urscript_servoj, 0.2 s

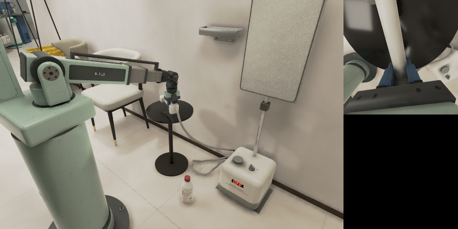R joints 12 73 86 92 0 -73 112, 684 -130 582, -1 0 -100, 83 -56 0, 32. Camera -287 -874 1231, 69 53 -49, 60 -80 -3
servoj([0.2015, 1.2715, 0.086, 0.092, -0.0034, -1.2759, 1.9589])
rq_move(169)

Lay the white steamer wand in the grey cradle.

servoj([0.2201, 1.3573, 0.082, 0.087, 0.0040, -1.3564, 1.8925])
rq_move(254)
